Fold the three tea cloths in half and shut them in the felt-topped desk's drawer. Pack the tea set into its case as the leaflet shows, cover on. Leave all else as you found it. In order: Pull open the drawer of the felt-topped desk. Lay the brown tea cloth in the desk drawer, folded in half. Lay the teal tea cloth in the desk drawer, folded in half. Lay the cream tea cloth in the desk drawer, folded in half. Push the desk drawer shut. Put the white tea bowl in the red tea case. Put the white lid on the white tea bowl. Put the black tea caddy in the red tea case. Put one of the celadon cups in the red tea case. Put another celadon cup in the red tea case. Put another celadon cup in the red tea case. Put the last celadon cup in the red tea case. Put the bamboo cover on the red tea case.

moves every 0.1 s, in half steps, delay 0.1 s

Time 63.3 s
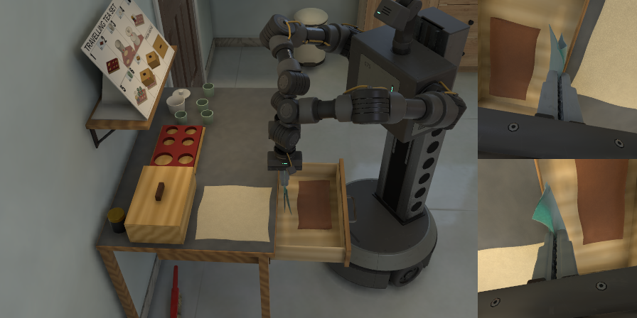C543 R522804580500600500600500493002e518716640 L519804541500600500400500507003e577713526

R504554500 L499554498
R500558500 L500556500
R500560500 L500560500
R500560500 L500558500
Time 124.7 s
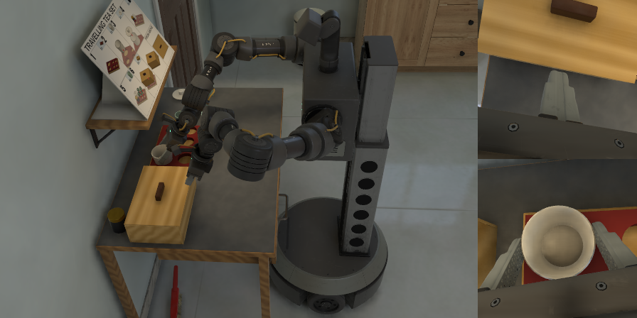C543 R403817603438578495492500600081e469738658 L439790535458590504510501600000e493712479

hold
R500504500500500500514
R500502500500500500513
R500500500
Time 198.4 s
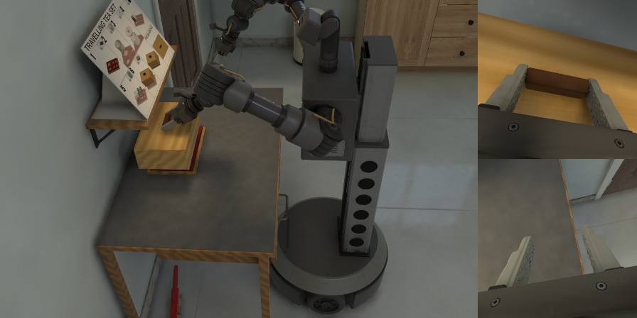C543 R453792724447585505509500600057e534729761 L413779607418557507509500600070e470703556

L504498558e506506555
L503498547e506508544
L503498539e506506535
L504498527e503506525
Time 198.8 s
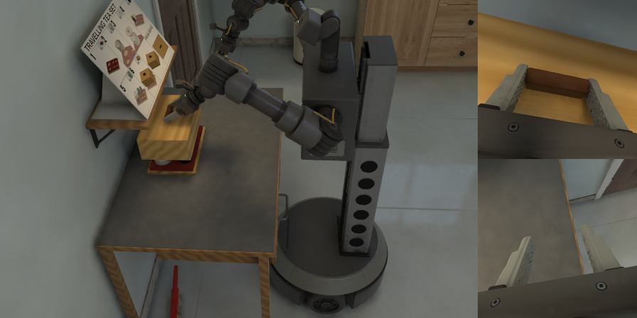C543 R453792724447585505509500600057e534729761 L414780618418558507509500600070e471704564

L502496519e503502516
Le502500508
hold
hold
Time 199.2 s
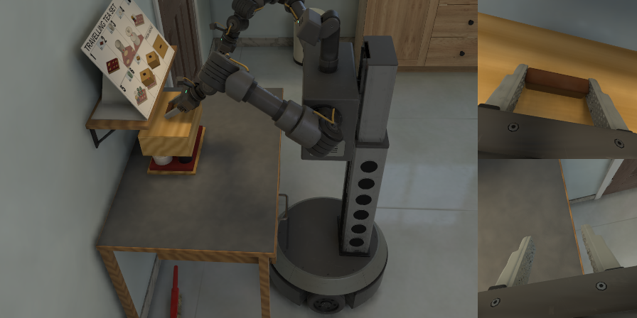C543 R453792724447585505509500600057e534729761 L414780622418557507509500600070e471704567

L502498499
hold
L502500499
L502502499
L503508501
L503512501
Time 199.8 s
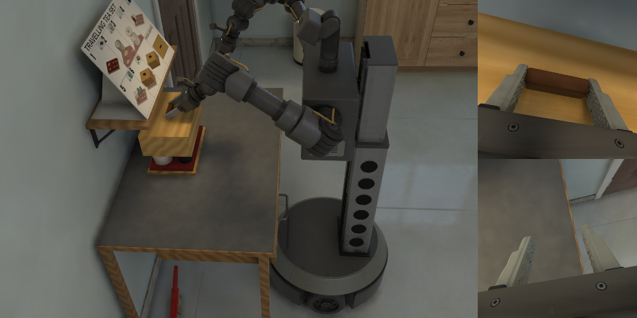C543 R453792724447585505509500600057e534729761 L414780622418557507509500600070e471705567

L501518502
L500520500
L502524499
L502524499
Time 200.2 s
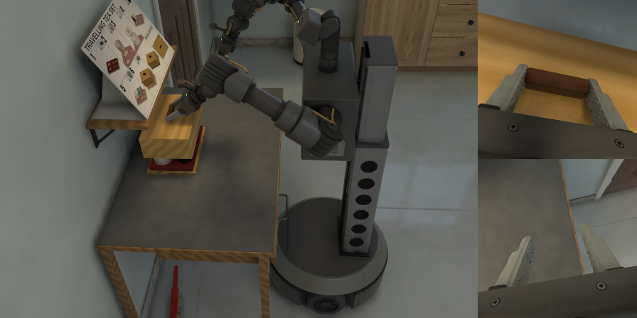C543 R453792724447585505509500600057e534729761 L414784622418557507509500600070e469708569

L502524499
L502524499
L502524499
L502524499
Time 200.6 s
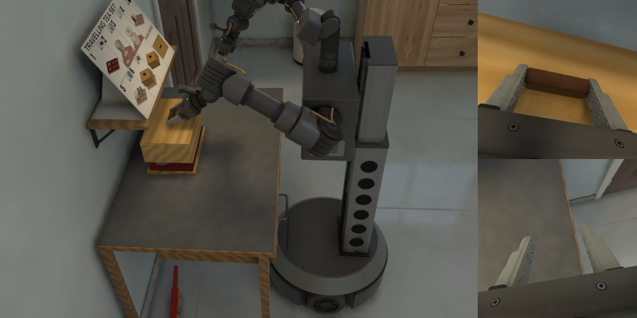C543 R453792724447585505509500600057e534729761 L414790622418557507509500600070e468712570

L502524499
L502522499
L502516499
L502510499
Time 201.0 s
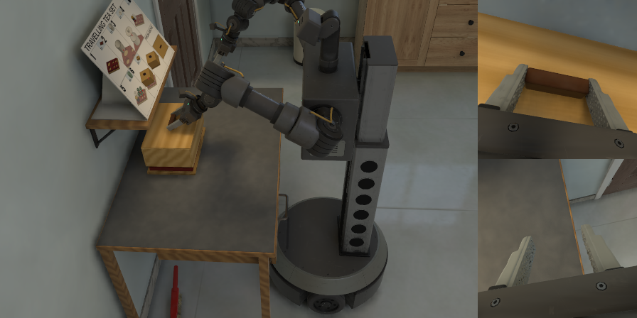C543 R453792724447585505509500600057e534729761 L414794622418557507509500600070e467714571

L502504499
hold
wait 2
L502498499
L502502499
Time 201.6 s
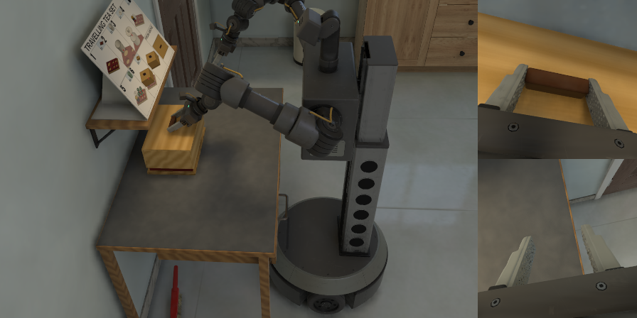C543 R453792724447585505509500600057e534729761 L414796622418557507509500600070e466715571

L500504500
L500506500
L500508500e502502508
L502508499
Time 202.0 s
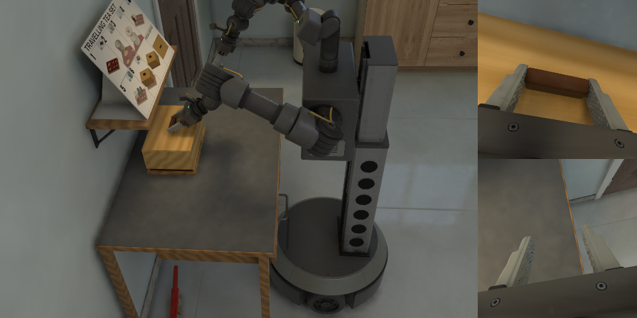C543 R453792724447585505509500600057e534729761 L414797622418557507509500600070e466716572

L503506501
L503508501
L502510499
L502508499
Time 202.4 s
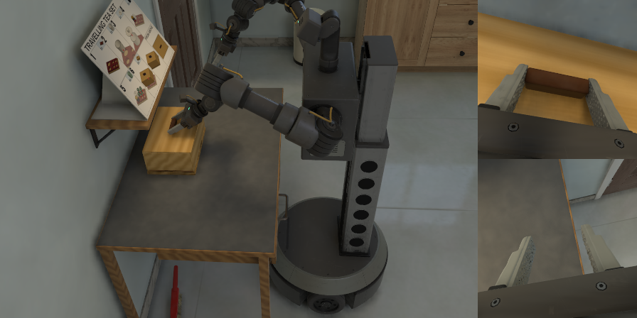C543 R453792724447585505509500600057e534729761 L414799622418557507509500600070e466717573

L502508499
L502506499
L502506499
hold
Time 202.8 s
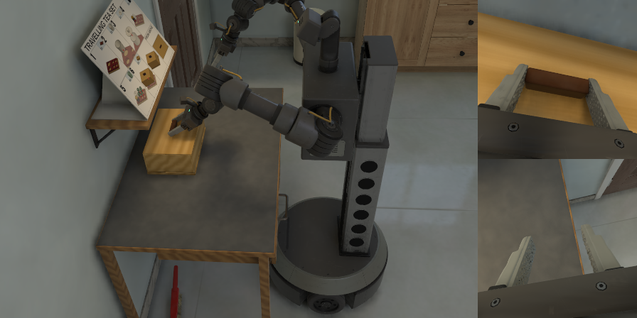C543 R453792724447585505509500600057e534729761 L414801622418557507509500600070e466719573

L500506500
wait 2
L500504500499500498540
L500500500
hold
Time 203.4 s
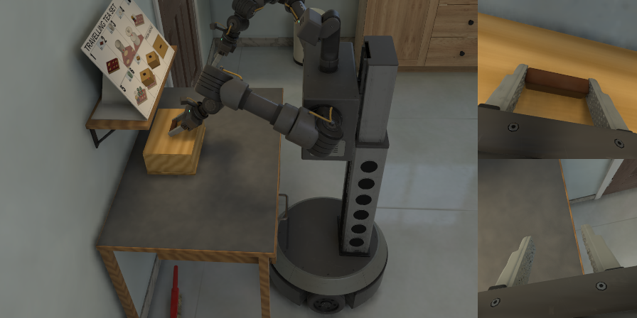C543 R453792724447585505509500600057e534729761 L414801622418557507509500600075e466719573

hold
L502500499500500500500
hold
hold
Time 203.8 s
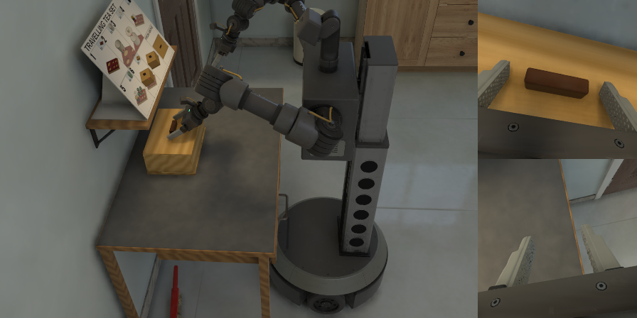C543 R453792724447585505509500600057e534729761 L414801622418557507509500600110e466719573

L500500500
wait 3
R500498500500500500540 L504494500
R500500500500500500540 L508488498
R500500500500500500540 L517480498
R500500500500500500540 L525472497
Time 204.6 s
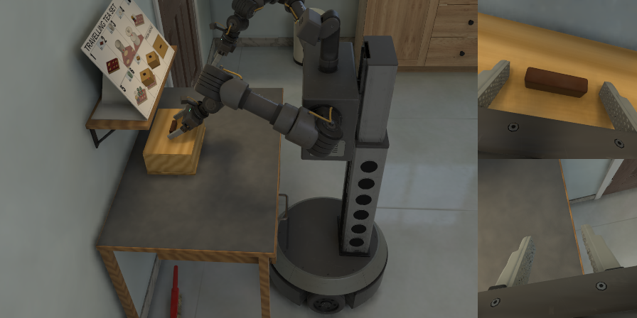C543 R453792725447585505509500600067e534729761 L415800622418557507509500600110e466717573

R500498500500500500536 L531466496
L536460492
L536464478501500497500e525448492
L535470463499500494500e530438483
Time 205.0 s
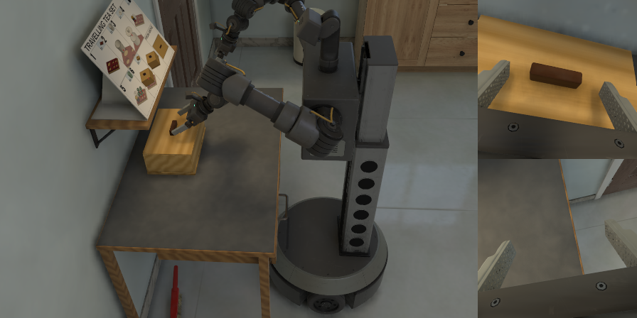C543 R453792725447585505509500600110e534729761 L422793621418557508509500600110e470710573

L533480440497500490500e519444457
L533486420498500487500e506458430
L530492406499500485500e498468408
L529496399498500483500e499472396
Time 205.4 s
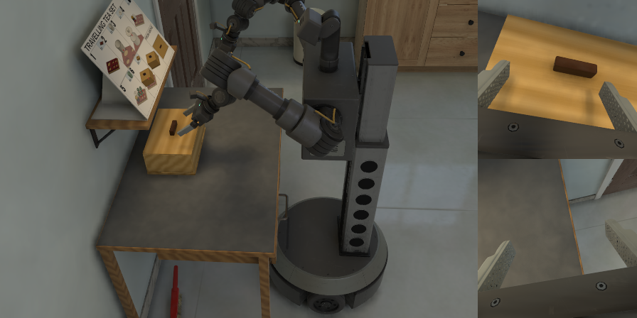C543 R453792725447585505509500600110e534729761 L428789611422562507509500600110e472702566

L530498397498500483500
R502500499 L530496397498498483500
L530496397498498483500
L531496398498500483500
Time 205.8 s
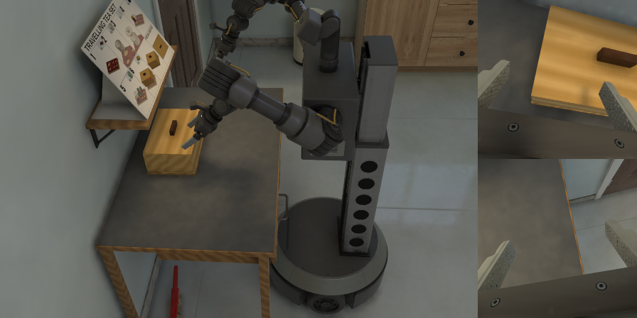C543 R453792725447585505509500600110e534729761 L434788591429570507509500600110e473697544

L531496398498500483500
L531496398497500484500
L528496407498500486500
L524498422498500487500
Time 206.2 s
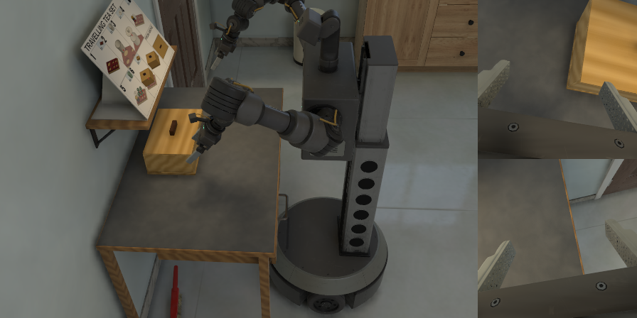C543 R453792724447585505509500600110e534729761 L440788570437577506509500600110e477697518

L517498443500500491500
L511498463499500494500
L505500482
hold
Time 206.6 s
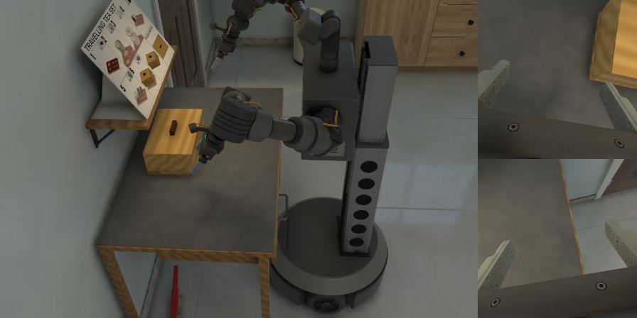C543 R453792724447585505509500600110e534729761 L444787558443582506510499600110e484700501

hold
hold
hold
hold
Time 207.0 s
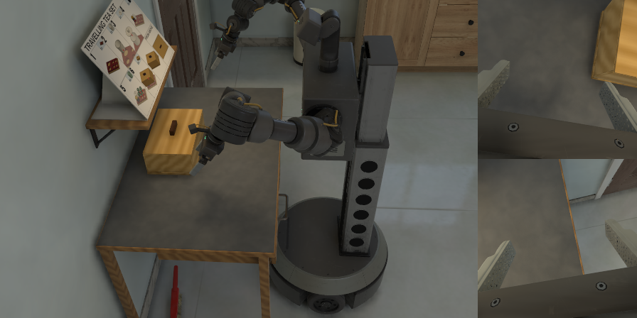C543 R453792724447585505509500600110e534729761 L444787557443582506510500600110e484700501

hold
hold
hold
hold
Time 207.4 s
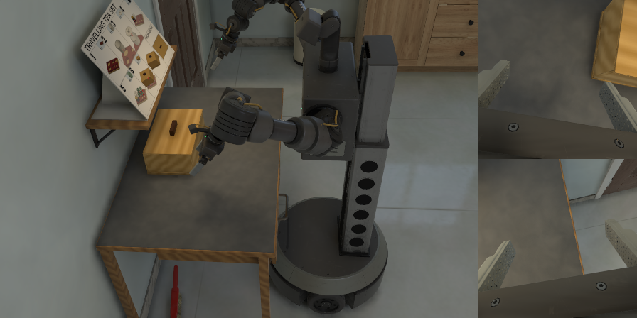C543 R453792724447585505509500600110e534729761 L444787557443582506510500600110e483700501

hold
hold
hold
hold
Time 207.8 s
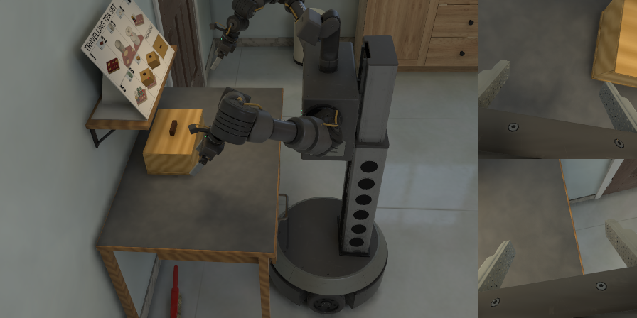C543 R453792724447585505509500600110e534729761 L444787557443582506509500600110e483700501

done
